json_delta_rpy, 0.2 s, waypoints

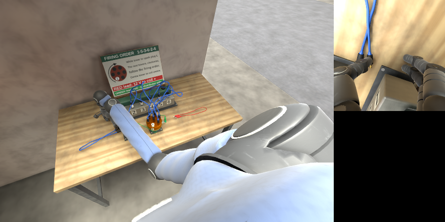R 847 -128 35, 6 1 -100, 99 9 6, 79, tips 0 -56 175, 15 46 177, -15 45 177. Base. Head -38 50. Camera 113 -50 900, 51 -40 -76, -62 -78 0

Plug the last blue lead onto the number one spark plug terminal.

{"arm": {"position": {"x": 16.0, "y": -0.5, "z": -10.5}, "rotation": {"roll": 0.1, "pitch": -2.2, "yaw": 0.1}, "grip": 0.45, "thumb": {"thumb_x": 0.0, "thumb_y": 10.7, "thumb_z": 1.0}, "index": {"index_x": 0.0, "index_y": -0.1, "index_z": 0.1}, "middle": {"middle_x": 0.0, "middle_y": -0.1, "middle_z": 0.3}}}
